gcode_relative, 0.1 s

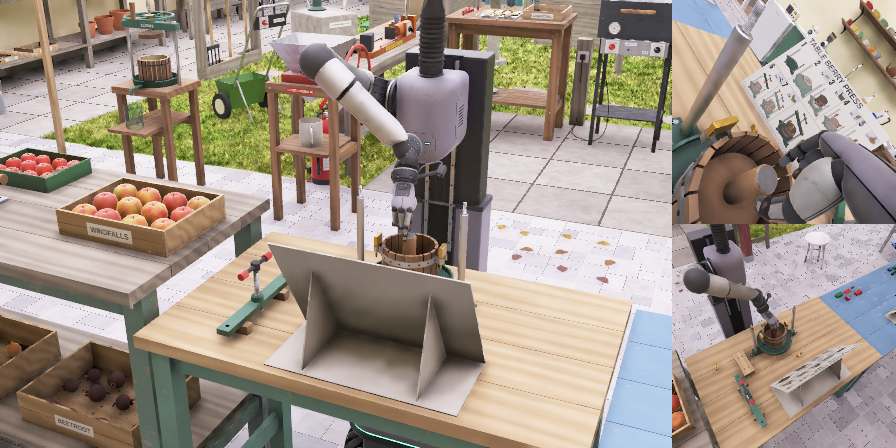R 386 68 166, 1 3 -100, 98 22 2, 27, tips 12 12 104, 12 66 105, 6 37 59, -8 35 52. Base. Camera 1987 661 938, -82 -40 -40, -43 90 -2

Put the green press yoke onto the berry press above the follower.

G91 G1 X14.7 Y-18.1 Z8.9 A-0.2 B0.1 C-6.4 S27.3
